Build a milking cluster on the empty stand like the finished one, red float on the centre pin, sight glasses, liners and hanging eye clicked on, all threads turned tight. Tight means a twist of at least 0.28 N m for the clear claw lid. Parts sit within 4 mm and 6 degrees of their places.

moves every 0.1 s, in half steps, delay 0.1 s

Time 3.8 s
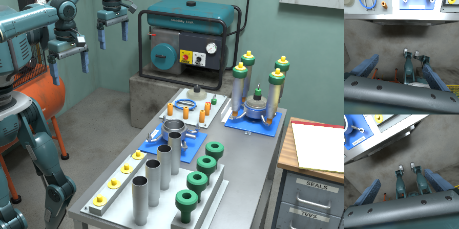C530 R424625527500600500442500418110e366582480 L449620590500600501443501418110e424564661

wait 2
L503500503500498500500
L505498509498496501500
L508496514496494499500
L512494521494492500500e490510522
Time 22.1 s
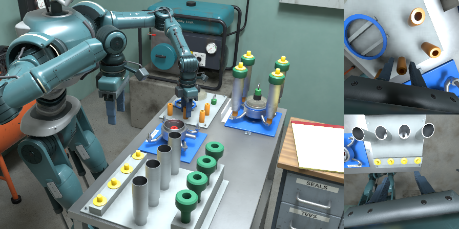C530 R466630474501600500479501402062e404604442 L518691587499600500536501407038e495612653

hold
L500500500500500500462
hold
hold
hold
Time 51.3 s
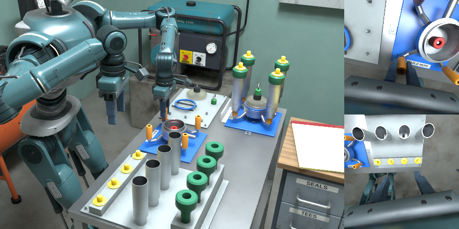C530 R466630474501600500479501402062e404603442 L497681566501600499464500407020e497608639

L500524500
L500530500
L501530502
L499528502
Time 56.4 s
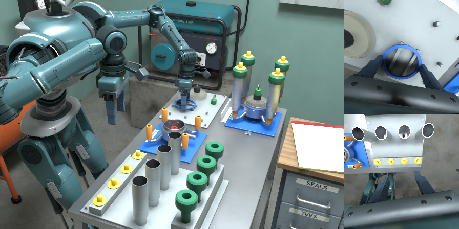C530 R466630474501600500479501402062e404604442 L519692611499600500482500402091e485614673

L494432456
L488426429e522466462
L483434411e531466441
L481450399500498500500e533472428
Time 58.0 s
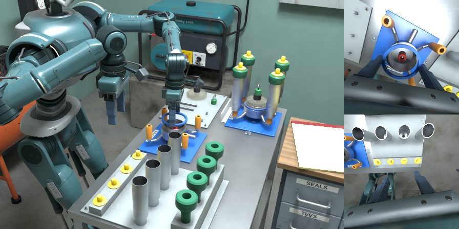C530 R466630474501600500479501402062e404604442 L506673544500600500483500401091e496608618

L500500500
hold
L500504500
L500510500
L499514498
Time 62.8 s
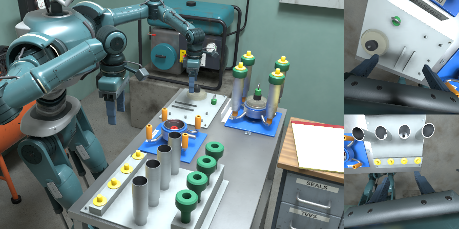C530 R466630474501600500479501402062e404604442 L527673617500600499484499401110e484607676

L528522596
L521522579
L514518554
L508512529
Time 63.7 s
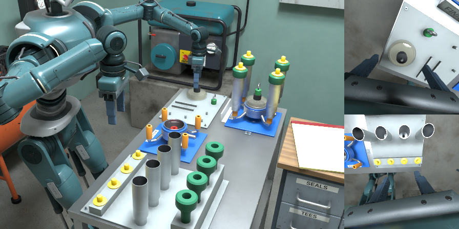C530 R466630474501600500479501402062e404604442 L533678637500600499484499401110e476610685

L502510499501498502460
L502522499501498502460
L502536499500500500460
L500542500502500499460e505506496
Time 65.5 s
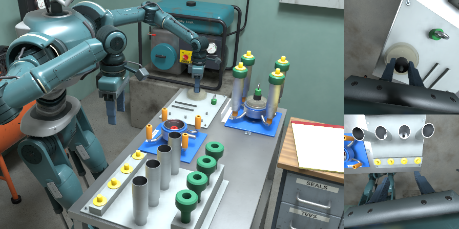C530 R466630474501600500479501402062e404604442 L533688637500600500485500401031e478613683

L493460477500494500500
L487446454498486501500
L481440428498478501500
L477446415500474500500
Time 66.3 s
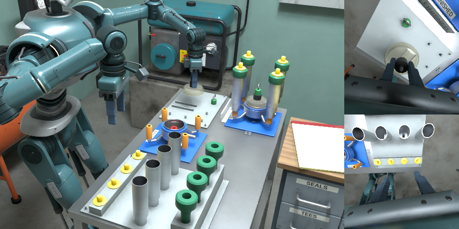C530 R466630474501600500479501402062e404604442 L526672614500600500508500400031e484606675

L472476398498470501500
L472478398498470501500
L470482398498470501500e530484423
L470484398500470500500
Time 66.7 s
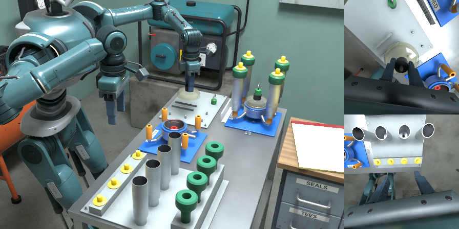C530 R466630474501600500479501402062e404604442 L520667593500600500530500404031e491604662

L472486398500468500500
L472488398500468500500
L471492400498470501500
L471494400498470501500e507492410
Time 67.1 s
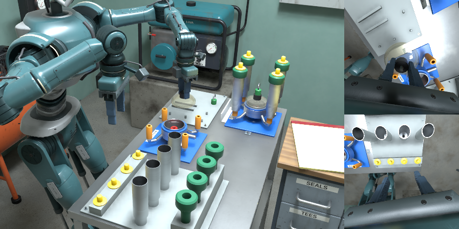C530 R466630474501600500479501402062e404604442 L514664572500600501550501414031e496601644

L471500400500470500500e502492406
L473504401499470498500
L477512421499476498500
L486516450498486499500
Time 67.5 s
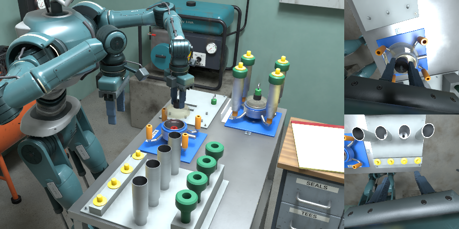C530 R466630474501600500479501402062e404604442 L508664551500600501568501426031e496601624

L493516475498492501500
hold
hold
hold
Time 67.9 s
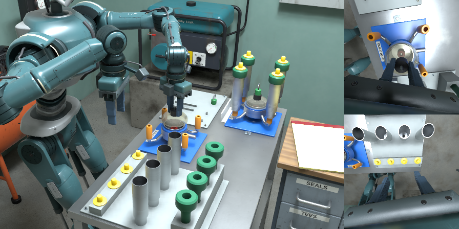C530 R466630474501600500479501402062e404604442 L506666544500600500573500432031e496603618

L501506502
L501514502
L499518502
L499514502
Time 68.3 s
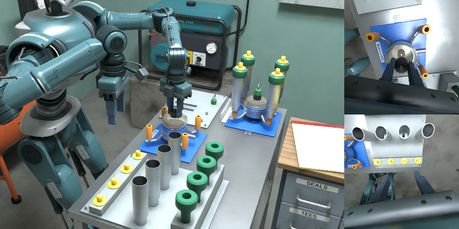C530 R466630474501600500479501402062e404604442 L506668544500600500573500432031e496603618

L500512500
L500510500500504500500
L500506500502520499500
L500504500502542499500
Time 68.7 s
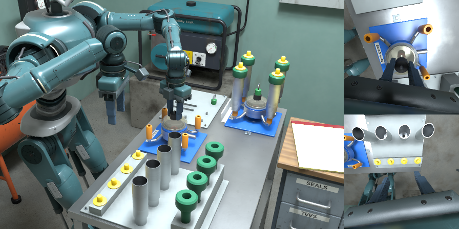C530 R466630474501600500479501402062e404604442 L506670544500600500571500430031e496605618

L501504502500574500500e501504502
L501504502500598500500
L499504502500612500500
L499504502500614500500e501502502
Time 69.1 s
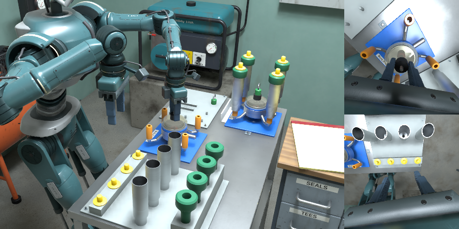C530 R466630474501600500479501402062e404604442 L506670544500600500524500403031e496606618

L499504502502614499500
L499504504502614499500
L499504504502616499500
L499504504502616499500e501506502
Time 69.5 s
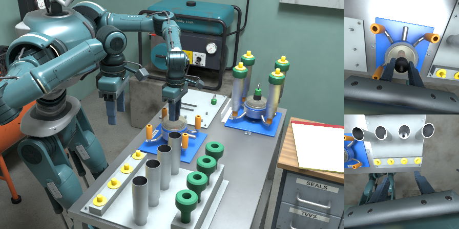C530 R466630474501600500479501402062e404604442 L506670544500600500446500416031e496607618

L499504504502614499500
L500504506502614499500
L500504506502614499500e501504502
L502504506502614499500
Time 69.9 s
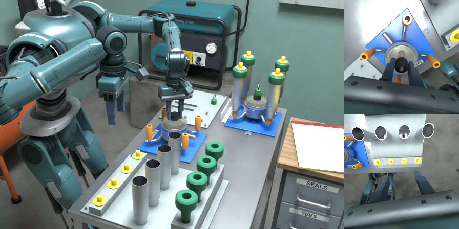C530 R466630474501600500479501402062e404604442 L506671544500600500402500481031e496608618

L502504506502614499500
L502504506500614500500e501502502
L502504506500614500500
L502504506499614498500
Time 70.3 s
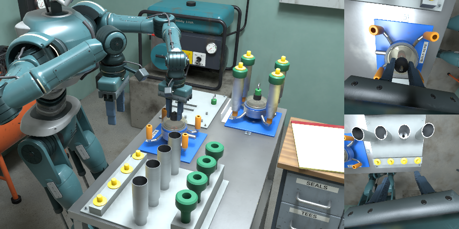C530 R466630474501600500479501402062e404604442 L506671544499600500418499557031e496609618

L504504505499616498500
L504504505499614498500e501498502
L504504505499614498500
L504504505499614498500
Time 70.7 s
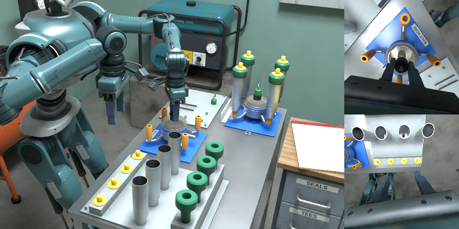C530 R466630474501600500479501402062e404604442 L506671544499600500485500599031e496610618

L503504503499614498500
L503504503500612500500e501504502
L503504503500614500500
L503504503500612500500
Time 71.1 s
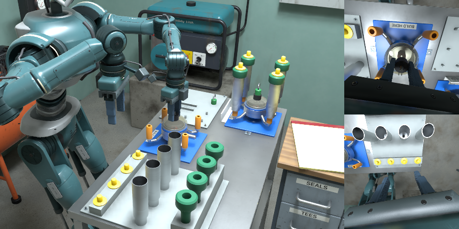C530 R466630474501600500479501402062e404604442 L506671544500600500561500579031e496610618

L503504503500590500500e500498500
L502504501500562500500
L502504501500534500500
hold
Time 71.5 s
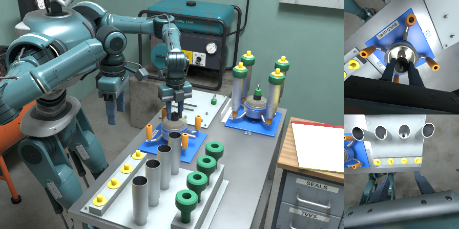C530 R466630474501600500479501402062e404604442 L506671544500600500593500537031e496610618

hold
hold
hold
L500500500
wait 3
L500500500500500500511
hold
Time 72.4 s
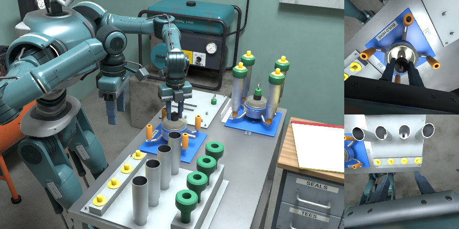C530 R466630474501600500479501402062e404604442 L506671544500600500595500531031e496610618

hold
hold
L500500500500492500500
L502502501500474500500
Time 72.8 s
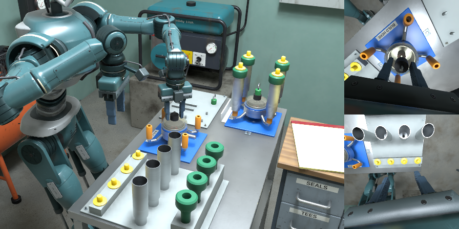C530 R466630474501600500479501402062e404604442 L506671544500600500595500531042e496610618

L502504501500450500500
L501502502500420500500
L500500500500400500500e500496500
L500500500500392500500
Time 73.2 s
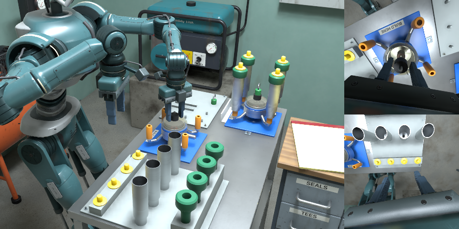C530 R466630474501600500479501402062e404604442 L506671544500600500579500562042e497611618

L500500500499390498500
L500500500500390500500e499492498
L500500500500390500500
L500500500500388500500
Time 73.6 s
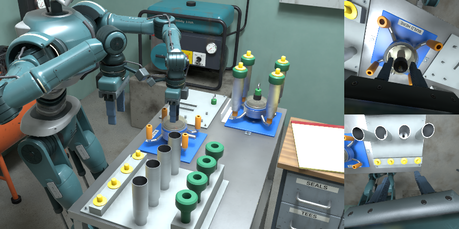C530 R466630474501600500479501402062e404604442 L506671544500600500513500599042e497610618

L498500499500388500500
L500500500500390500500e499492498
L500500500500390500500
L500498500500390500500
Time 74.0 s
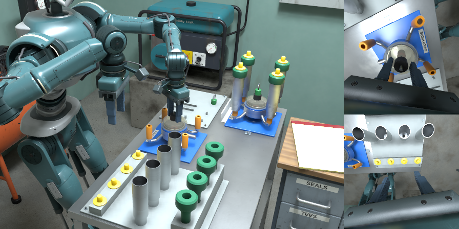C530 R466630474501600500479501402062e404604442 L506671544500600500438500579042e496609618

L500500500500390500500
L502500499500388500500e499494498
L500500500500388500500
L500498500500390500500
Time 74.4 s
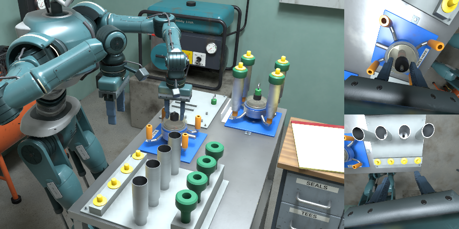C530 R466630474501600500479501402062e404604442 L506671544500600500401500511042e496608618

L500500500500390500500e499494498
L500500500500388500500
L500500500500390500500
L500500500500390500500e499494498
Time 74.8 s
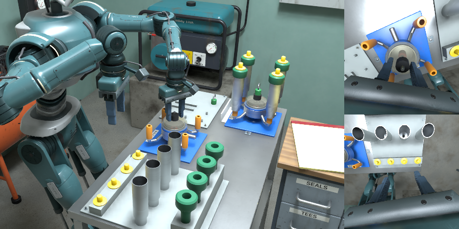C530 R466630474501600500479501402062e404604442 L506671544500600501416500445042e496607618

L500500500500390500500
L500500500500388500500
L500500500500398500500e499494498
L500498500499420498500
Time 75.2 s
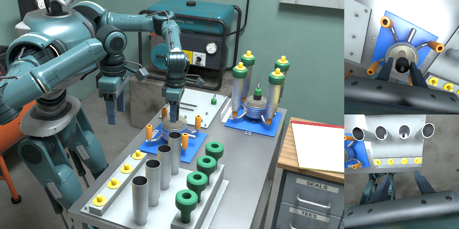C530 R466630474501600500479501402062e404604442 L506671544500600501490500401042e496606618

L500498500499448498500
L500500500500474500500
hold
hold
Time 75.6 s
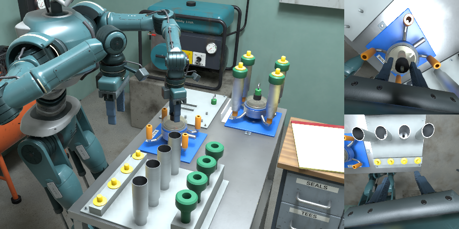C530 R466630474501600500479501402062e404604442 L506671544500600501531500405042e496605618

hold
L500500500500502500484
hold
hold
L499500502500500500500
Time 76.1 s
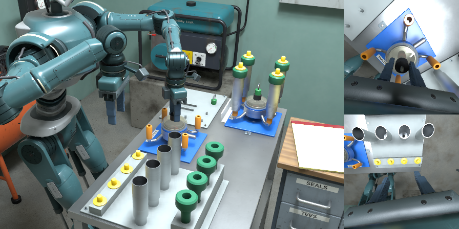C530 R466630474501600500479501402062e404604442 L506671544500600500531500405032e496605617

hold
L499500502500500500494
L499500502500506500500
L499500502500524500500
L499500502500548500500
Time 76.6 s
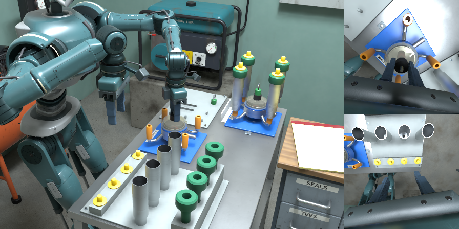C530 R466630474501600500479501402062e404604442 L506671544500600500528500404031e496606618

L499500502500578500500e501502502
L499500502500598500500
L499500502500606500500
L499500504500606500500e501504504
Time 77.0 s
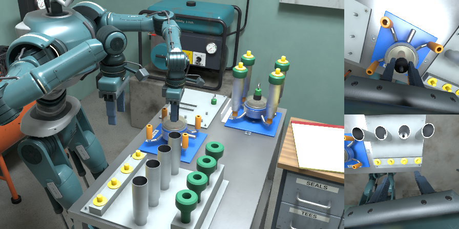C530 R466630474501600500479501402062e404604442 L506671544500600500472500404031e496606618

L497500505500606500500
L499500504500606500500
L499500504500608500500e501500502
L500500506502608499500
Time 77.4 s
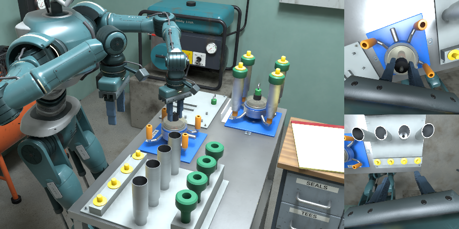C530 R466630474501600500479501402062e404604442 L506671544500600500415500448031e496608618

L500500506502606499500
L500500506502606499500
L502500506502606499500e500500500
L502500508502606499500
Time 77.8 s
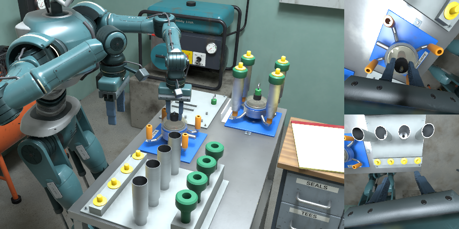C530 R466630474501600500479501402062e404604442 L506671544500600500402500521031e496609618

L502500508502606499500
L502500508502606499500
L504500505502606499500e500502500
L504502505501606498500
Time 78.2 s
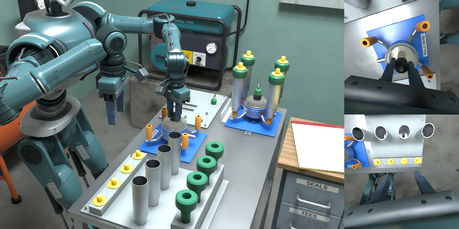C530 R466630474501600500479501402062e404604442 L506671544499600500443500582031e496610618

L504502505501606498500
L506502505499606498500e501498502
L506502505499606498500
L505502503499606498500
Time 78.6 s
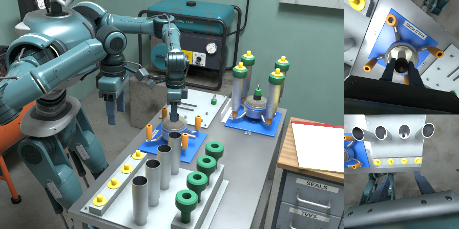C530 R466630474501600500479501402062e404604442 L506671544499600500515500599031e496610618

L505502503499606498500
L505502503500598500500e501502502
L504502501500576500500
L504502501500550500500
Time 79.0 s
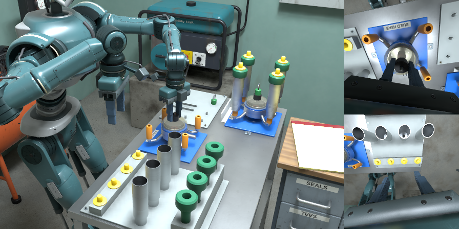C530 R466630474501600500479501402062e404604442 L506671544500600500575500566031e496611618

L501502502500528500500
hold
L501500504
hold
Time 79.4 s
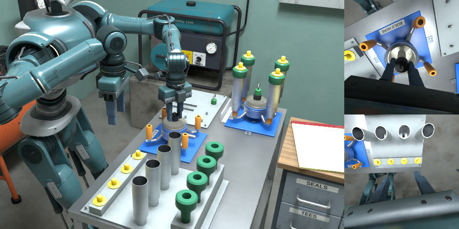C530 R466630474501600500479501402062e404604442 L506671544500600500584500554031e496611618

hold
L501500504500504500515
hold
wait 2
L500494500500500500500
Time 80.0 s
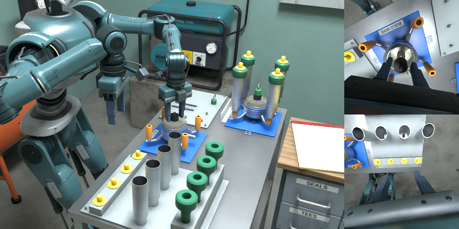C530 R466630474501600500479501402062e404604442 L506671545500600500585500553046e497611619

L500480500500498500500
L504460505500494500500
L509440516500484500500
L516434527500474500500e500458523
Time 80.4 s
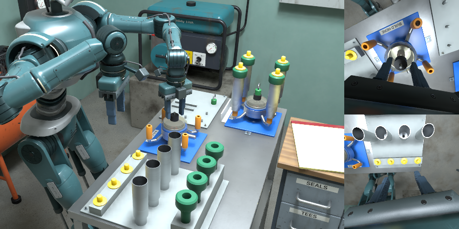C530 R466630474501600500479501402062e404604442 L506667545500600500584500554046e497609619

L520444532500466500500e500466529
L523462537500462500500e501478531
L523476537500462500500
L522486539500462500500
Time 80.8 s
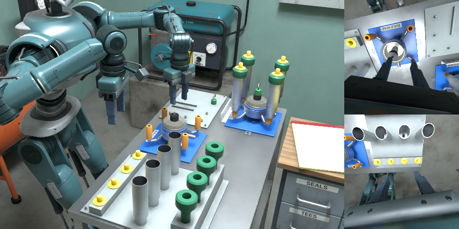C530 R466630474501600500479501402062e404604442 L510656551500600500570500571046e497603625

L521490538500462500500
L523494537500462500500
L523498537500462500500
L524502539502462499500
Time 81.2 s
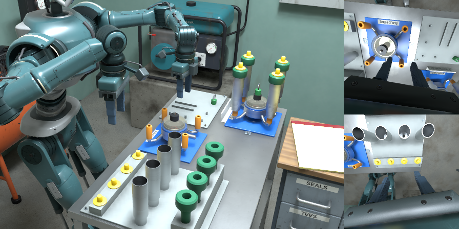C530 R466630474501600500479501402062e404604442 L514654558500600500551500586046e497601632

L522504539502462499500e498498530
L521504538500462500500e498494528
L523506537500462500500
L523508537500464500500
